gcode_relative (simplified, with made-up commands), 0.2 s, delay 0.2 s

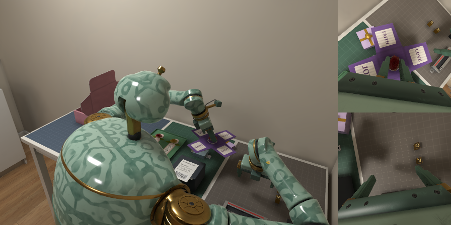R 524 -161 102, 35 16 -93, 42 -91 1, 110. L 529 75 162, 38 -27 -88, -57 -82 1, 26. Base. Camera -163 -506 779, 53 69 -49, 80 -61 1

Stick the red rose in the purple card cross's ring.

T1 G91 G1 X26.5 Y9.9 Z3.7 A0.7 B-2.1 C7.0 S34.5
T2 G91 G1 X29.5 Y-21.6 Z-17.6 A0.0 B0.2 C-2.1 S22.0
